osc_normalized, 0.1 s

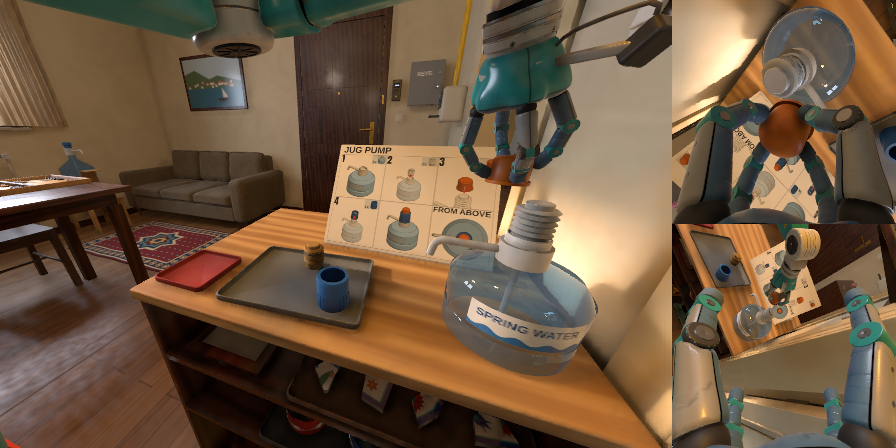R 253 -196 523, 63 60 -50, 73 -68 10, 126, tips 0 -73 123, 72 0 123, 0 72 123, -72 0 123. L 522 41 259, 33 -17 -93, -91 -30 -27, 39, tips 0 26 123, 27 0 122, 0 -26 123, -26 0 123. Head 35 22. Camera 153 53 295, 76 54 -37, 58 -82 0

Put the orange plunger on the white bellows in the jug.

[0.000, 0.000, 0.000, 0.000, 0.000, 0.000, -1.00, 0.000, 0.000, 0.000, 0.000, 0.000, 0.000, 0.000, 0.000, 0.000, 0.000, 0.000, 0.000, -0.002, -0.005, 0.002, 0.000, 0.000, 0.000, 0.61, 0.000, 0.000, 0.000, 0.000, 0.000, 0.000, 0.000, 0.000, 0.000, 0.000, 0.000, 0.000, 0.000, 0.000]
